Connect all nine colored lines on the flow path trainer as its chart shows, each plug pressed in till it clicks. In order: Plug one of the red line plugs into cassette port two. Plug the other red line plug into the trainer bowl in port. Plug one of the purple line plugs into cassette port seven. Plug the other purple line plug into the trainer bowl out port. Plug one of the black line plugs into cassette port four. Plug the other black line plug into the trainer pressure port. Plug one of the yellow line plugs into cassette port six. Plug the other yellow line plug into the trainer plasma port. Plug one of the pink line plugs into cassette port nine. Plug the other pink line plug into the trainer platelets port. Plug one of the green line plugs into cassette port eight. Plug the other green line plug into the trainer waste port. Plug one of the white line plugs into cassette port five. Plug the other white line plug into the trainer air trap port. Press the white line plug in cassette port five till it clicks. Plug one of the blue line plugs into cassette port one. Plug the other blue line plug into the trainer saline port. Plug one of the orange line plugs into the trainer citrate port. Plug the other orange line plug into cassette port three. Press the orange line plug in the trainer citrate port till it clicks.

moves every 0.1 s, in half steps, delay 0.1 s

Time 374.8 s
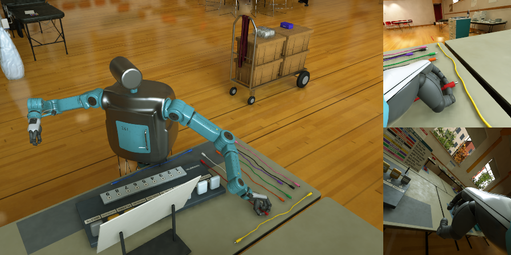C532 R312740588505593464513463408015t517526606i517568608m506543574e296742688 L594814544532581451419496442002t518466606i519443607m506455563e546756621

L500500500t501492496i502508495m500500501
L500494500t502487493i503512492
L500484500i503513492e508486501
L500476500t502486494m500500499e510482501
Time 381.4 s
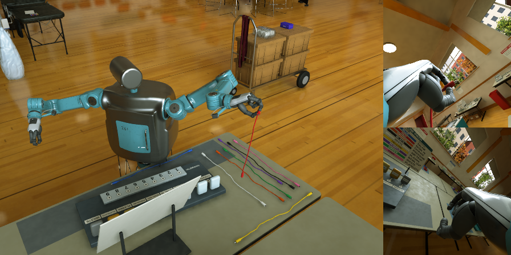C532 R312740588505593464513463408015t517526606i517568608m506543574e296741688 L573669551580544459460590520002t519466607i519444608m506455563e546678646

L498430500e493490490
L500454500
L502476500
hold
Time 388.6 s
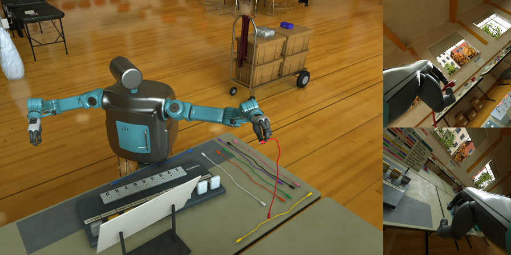C532 R312740588505593464513463408015t517526606i517568608m506543574e296742688 L570678503519557420488582556002t518466606i519444608m506455563e553714612

hold
hold
hold
hold
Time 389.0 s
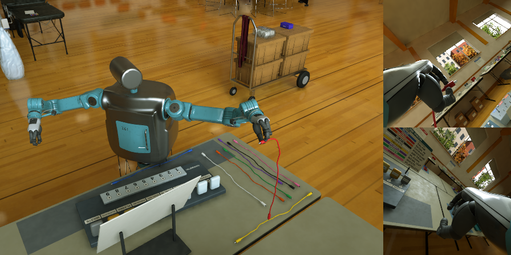C532 R312740588505593464513463408015t517526606i517568608m506543574e296742688 L570678503519557420488582556002t518466606i519444608m506455563e553714612

hold
L502498500
L502492500500502500500e492520476
L500484500e485526461
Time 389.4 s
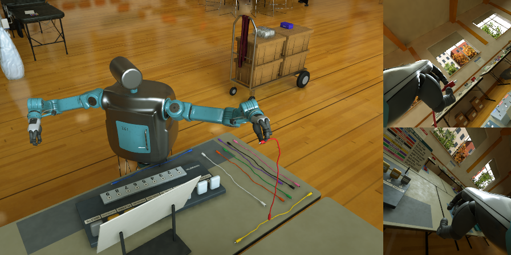C532 R312740588505593464513463408015t517526606i517568608m506543574e296742688 L571677503519557420488582556002t518466606i519444608m506455563e553714611

L496474502500504500500e477524451
L490470503500506500500
L486466503500508500500
L482464507498508500500
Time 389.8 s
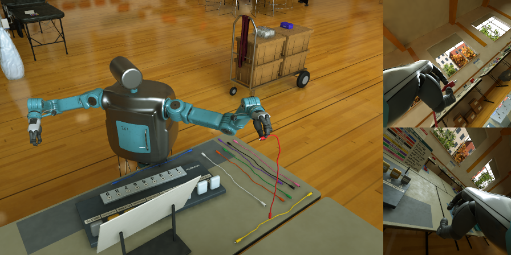C532 R312741587505593464513463408015t517526606i517568608m506543574e296742688 L570673503516557420489582556002t518466606i519444608m506455563e548718602

L475462510498510500500
L465462510498512500500
L455462513498514502500
L447464516498516502500
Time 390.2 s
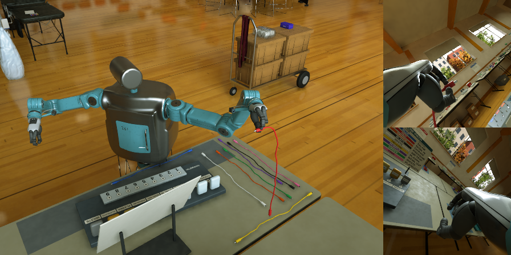C532 R312740588505593464513463408015t517526606i517568608m506543574e296742688 L564665505510556418493583556002t518466606i519444608m506455563e545716597

L441462518498518500500
L431464519498520500500
L421466521498520502500
L413472524498520502500
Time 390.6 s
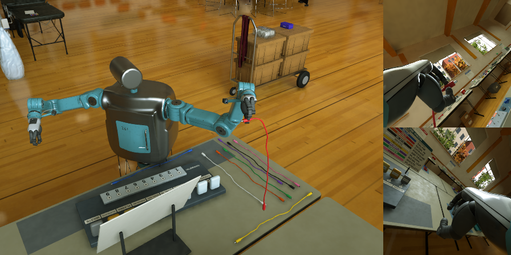C532 R312740588505593464513463408015t517526606i517568608m506543574e296742688 L553658508501556417499583556002t518466606i519444608m506455563e542714593

L408478526496520502500t500492496i502508495
L400486527496522500500t500491496i502509495
L396490527498522500500t500489495i502510494
L394492527498522502500t501488494i502511493
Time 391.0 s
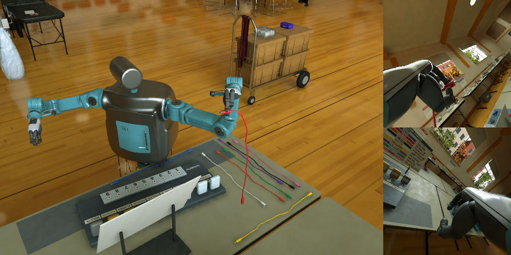C532 R312740588505593464513463408015t517526606i517568608m506543574e296742688 L531652514486553416507585553002t518466606i519444607m506455563e541714591

L392494527498520502500t501487493i502512492
L394494529498520502500t501486493i503513492
L394494529498520500500e481498479
L394492529498522500500e476494478
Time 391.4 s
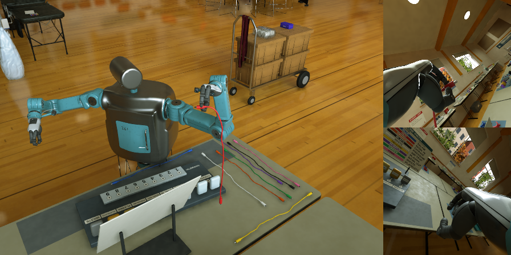C532 R312740588505593464513463408015t517526606i517568608m506543574e296742688 L508651520474552419513585550001t517466606i519444607m506455563e537715587

L394492529498522502500
L394492529498520502500
L394494527496520500500
L392492527496522500500
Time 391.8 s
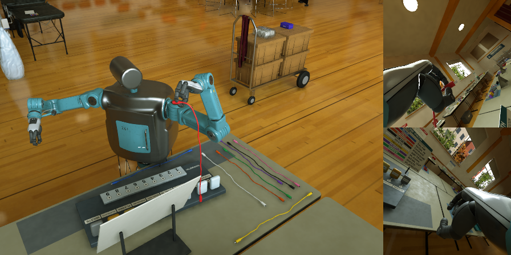C532 R312740588505593464513463408015t517526606i517568608m506543574e296741688 L485649526462550423520586547001t517465606i519444607m506455563e531714582

L392494529498522502500
L392492529498520502500
L392494529498520500500
L394494529496520500500
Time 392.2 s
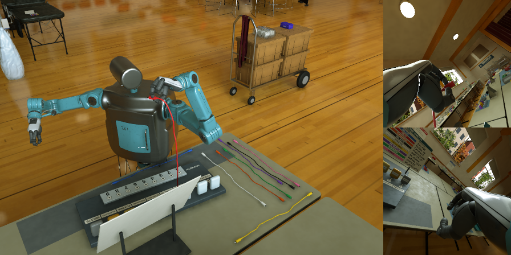C532 R312740588505593464513463408015t517526606i517568608m506543574e296741688 L462648532450549428526587541001t517465606i519444607m506455563e521712575

L394494529496520502500
L394492527498520502500
L394492527498520502500
L398494527498520502500
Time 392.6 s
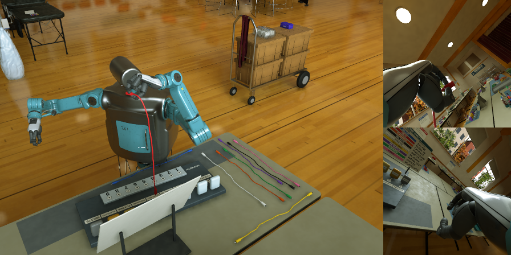C532 R312740588505593464513463408015t517526606i517568608m506543574e296741688 L439646538440547435530588536001t517465606i519444607m506455563e508709569

R502500500t500497500i500503500 L405494525496518500500
R508500495498498502500t499492501i499508500 L413494524496516500500t502488494i503512493
R515498491496494506500t498491501i499508500 L421496521498514502500t501493497i502508496
R531498484493488511500 L429496519498514502500t501494498i502506497
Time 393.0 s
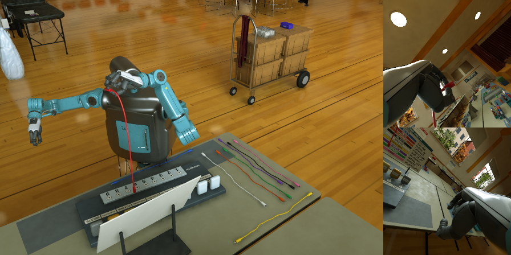C532 R312740587505593463513463408020t517522607i517572608m506543574e296741688 L418645544432546443534589530001t517465606i519444607m506455563e495707565

R546496475489482517500t500497500 L439496514498512500500
R558496468485476521500 L449496514498510500500
R566496465484474523500 L457498511498508502500
R570498461482474525500 L464498508498506502500
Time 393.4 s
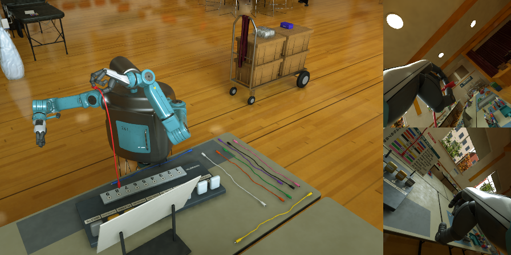C532 R321740582499590457529459413029t516516607i516577608m506543574e295737685 L404644547427545449536589526002t518466607i520444608m506455563e486705565

R569498459482472525500 L472500506500506500500
R569498457484472525500 L482498505
R571496457484472523500 L488498505
R573496459482472523500
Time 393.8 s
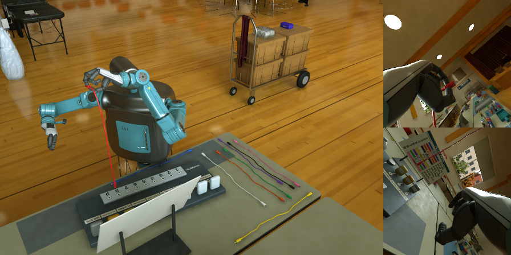C532 R335739573493584446553457427029t516516607i516577608m506543574e295742673 L398644549425544451537590524002t518466607i520444608m506455563e481705565

R574498461482474525500
R576498465484474525500
R580498468484472525500
R582498474484472525500
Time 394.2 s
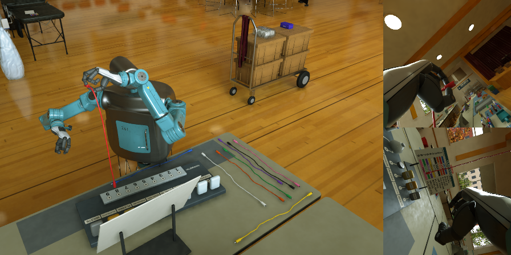C532 R351738565490575434573460444029t516516607i516577608m506543574e300748657 L397643549425544451537590524002t518466607i520444608m506455563e481705565

R585498478484474525500
R585498484484474523500
R586498490484472523500
R586496494482472525500
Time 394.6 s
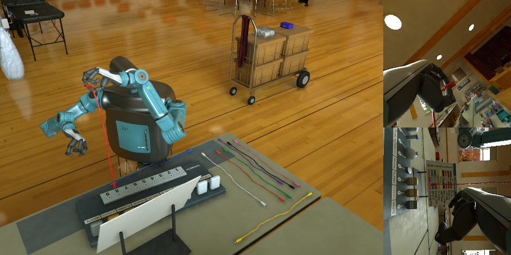C532 R369737560491564424588470464029t516516607i516577608m506543574e306751644 L397643549425544451537590524002t518466607i520444608m506455563e481705565

R586498496482472525500
R586498500484474525500
R583498506486474523500
R577498513485474521500
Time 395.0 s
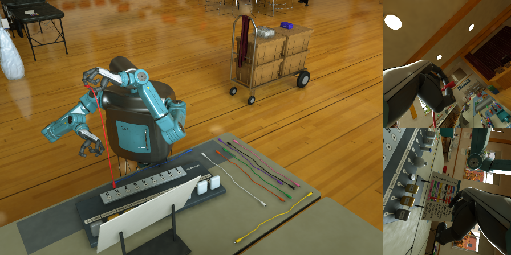C532 R387736559496553415598484486029t516516607i516577608m506543574e313750633 L397643549425544451537590524002t518466607i520444608m506455563e481705565

R567498517487478519500
R549498515491484515500
R531500512493490511500 Lt502493497i500506496
R515500507496494504500
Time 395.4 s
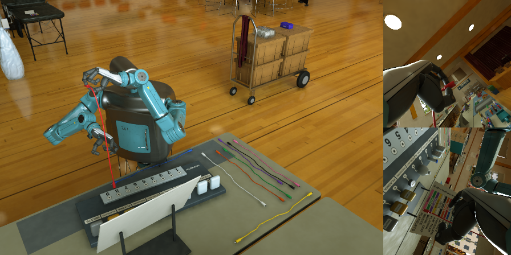C532 R401736561503544410600498502029t516516607i516577608m506543574e319749625 L397643549425544451537590524002t518466607i520444608m506455563e481705565

hold
hold
hold
hold
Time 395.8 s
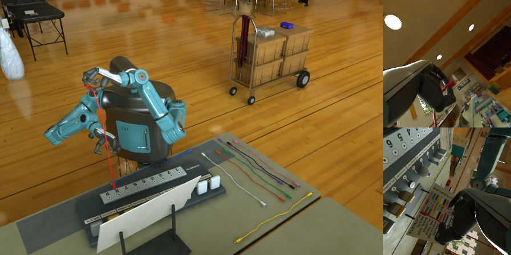C532 R403736562504543410600500505029t516516607i516577608m506543574e319748624 L397643549425544451537590524002t519466607i520444607m506455563e481705565

hold
R498500500
hold
R498500500
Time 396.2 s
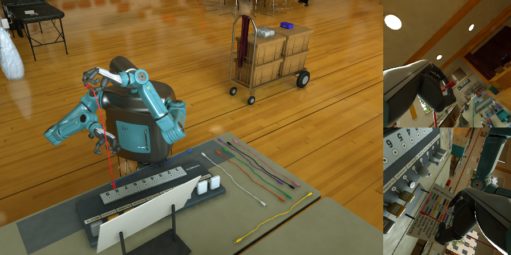C532 R403736562504543410600500505029t516516607i516577608m506543574e319748624 L397643549425544451537590524002t519466607i520444607m506455563e481705565

hold
hold
hold
hold
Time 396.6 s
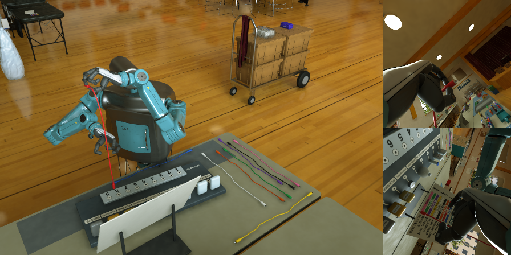C532 R403736562504543410600500505029t516516607i516577608m506543574e319748624 L397643549425544451537590524002t519466607i520444607m506455563e481705565

hold
Re518524497
Re542554497 Le506498500
Re560572498
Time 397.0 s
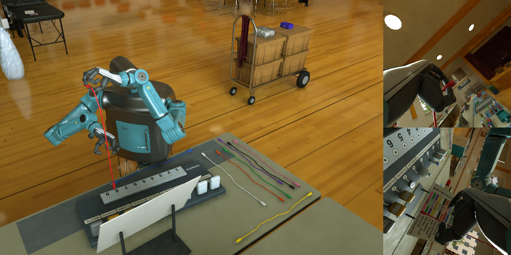C532 R403735562505543410600500505029t516516607i516577608m506543574e320750624 L397643549425544451537590524002t519466607i520444607m506455563e481705565

Re572572499
Re580568501
Re586560500
Re592552502
